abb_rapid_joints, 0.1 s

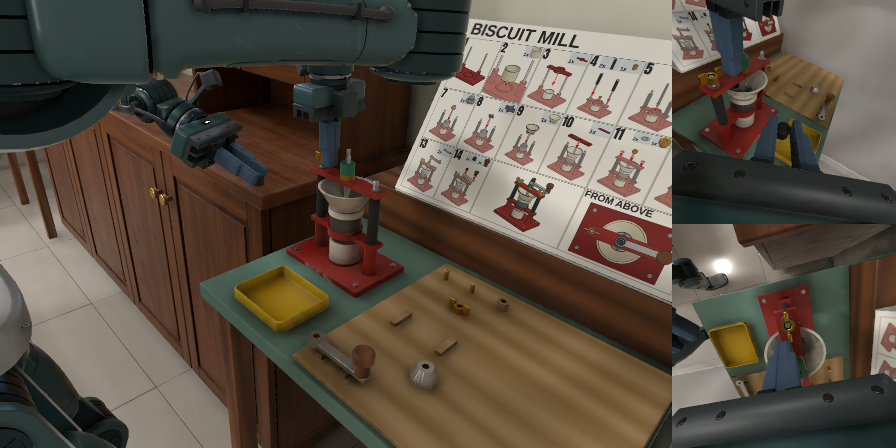R joints 87 25 -92 87 -93 87 -24, 498 -92 191, 1 -1 -100, 100 -6 1, 0. L joints 46 42 -76 121 -130 27 5, 386 -40 179, 28 -86 -42, -95 -32 1, 17. Torso joints 460. Base. Camera -46 -604 466, 66 59 -47, 68 -73 3
T_ROB_R: MoveAbsJ [87.0,25.4,-92.3,87.3,-93.4,86.8,-24.4], vmax, fine, tool0;
T_ROB_R: g_MoveTo 0.0;
T_ROB_L: MoveAbsJ [46.1,42.3,-75.7,120.8,-129.7,26.7,5.1], vmax, fine, tool0;
T_ROB_L: g_MoveTo 16.9;
Set_torso [459.8];
Set_base [0.0,0.0,0.0];

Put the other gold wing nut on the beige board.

T_ROB_R: MoveAbsJ [86.8,24.7,-92.4,84.6,-93.4,86.6,-26.4], vmax, fine, tool0;
T_ROB_L: MoveAbsJ [46.1,42.3,-75.7,120.8,-129.8,26.8,5.1], vmax, fine, tool0;
T_ROB_L: g_MoveTo 0.3;
Set_base [0.1,0.0,0.0];
